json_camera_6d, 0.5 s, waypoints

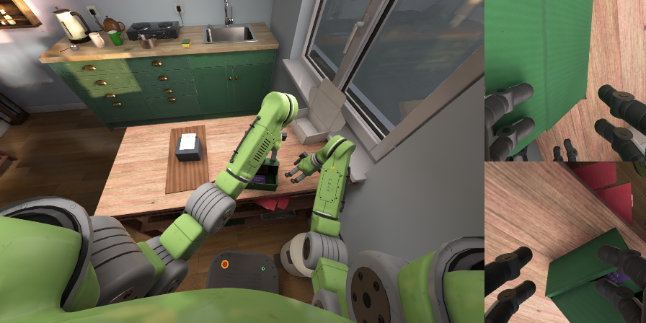R 239 45 738, -25 32 91, -66 63 -41, 60, tips 19 -38 146, 18 38 147, -18 38 147, -18 -38 147. L 102 -41 656, 2 38 92, 10 -92 38, 60, tips 19 38 147, 18 -38 147, -18 -38 147, -18 38 147. Base. Camera 1533, 0 -57 -82
{"right": {"position": [0.239, 0.045, 0.738], "rotation": [0.710, 0.702, -0.051, -0.657, 0.635, -0.406], "gripper": 0.060, "thumb": [0.019, -0.038, 0.146], "index": [0.018, 0.038, 0.147], "middle": [-0.018, 0.038, 0.147], "ring": [-0.018, -0.038, 0.147]}, "left": {"position": [0.102, -0.041, 0.656], "rotation": [-0.995, -0.084, 0.061, 0.101, -0.919, 0.381], "gripper": 0.060, "thumb": [0.019, 0.038, 0.147], "index": [0.018, -0.038, 0.147], "middle": [-0.018, -0.038, 0.147], "ring": [-0.018, 0.038, 0.147]}, "base": [0.000, 0.000, 0.000]}

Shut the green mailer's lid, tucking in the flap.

{"right": {"position": [0.237, 0.050, 0.754], "rotation": [0.882, 0.461, 0.100, -0.346, 0.776, -0.527], "gripper": 0.060, "thumb": [0.019, -0.038, 0.146], "index": [0.018, 0.038, 0.147], "middle": [-0.018, 0.038, 0.147], "ring": [-0.018, -0.038, 0.147]}, "left": {"position": [0.102, -0.040, 0.657], "rotation": [-0.995, -0.084, 0.061, 0.101, -0.919, 0.380], "gripper": 0.060, "thumb": [0.019, 0.038, 0.147], "index": [0.018, -0.038, 0.147], "middle": [-0.018, -0.040, 0.147], "ring": [-0.018, 0.038, 0.147]}, "base": [0.000, 0.000, 0.000]}
